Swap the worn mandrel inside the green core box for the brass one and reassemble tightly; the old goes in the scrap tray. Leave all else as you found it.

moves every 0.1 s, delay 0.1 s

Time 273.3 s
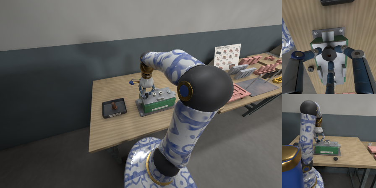C546 R510613361500600500531500595047t500469646i530511646m475521646e531532285 E482546

R546491484500462500500i501505501m496499501
R554500480500455500500
R555503479500453500500t500499500i498499500
R555508479500453499500e483501495
R556514479500454499500m499500500e487502502
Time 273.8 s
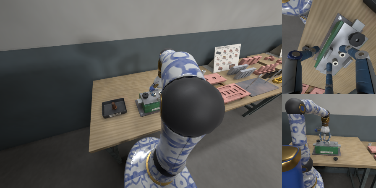C546 R533608352499600500463499593060t500463647i534520647m468520647e519531273 E482546

R551522481500457499500i499500500e499501506
R547530482500460499500e511499508
R538534485500468499500e519498507
R528535488500476499500e523499506
R518531492500484499500
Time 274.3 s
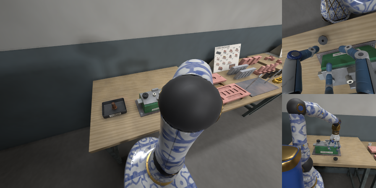C546 R560621342499600500409499541060t500462647i533519647m467519647e521531276 E482546

R511524496500490498500
R505514498500495499500
hold
hold
R500500500
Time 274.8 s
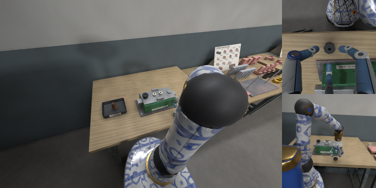C546 R565632340499600500403499524060t500462647i533519647m467519647e530531277 E482546

hold
hold
R499513500
R498525501500499499500
R498525502
R498520500
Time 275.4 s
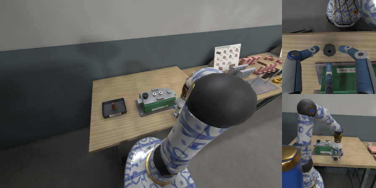C546 R565638340500600500403500524060t500462647i533519647m467519647e535532278 E482546

R499511500
R500503500
hold
hold
hold
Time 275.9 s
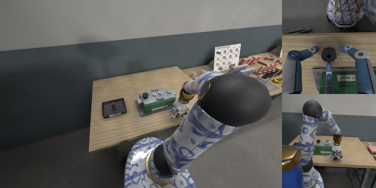C546 R565643340500600500403500524060t500462647i533519647m467519647e541533279 E482546

R500499500t500505500i495497500m505497500
hold
Rt500505500i495497500m505497500
Rt500505500i495497500m505497500
R500501501t500505500i495497500m505497500
Rt500505500i495497500m505497500
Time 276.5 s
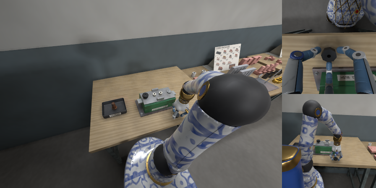C546 R565643340500600500403500524047t500468647i527516647m473516647e541532278 E482546

Rt500505500i495497500m505497500
Rt500505500i499500500m501499500
Rt500503499i494497498m505496498
Rt500507497i489494495m511493495
Rt500511495i485491492m516491492
